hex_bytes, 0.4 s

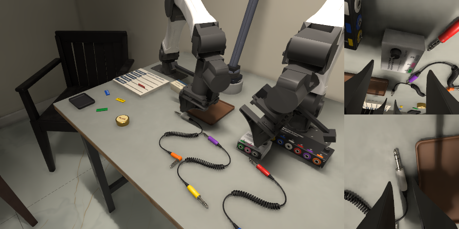R 34 426 624, -14 99 4, 66 6 75, 28. L 238 403 447, -33 90 29, -68 -1 -73, 75. Camera 468, -1 59 81, 100 2 0

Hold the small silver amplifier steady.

7F17FA8F47EE82C810A0787E7DC8EB8198107F3000
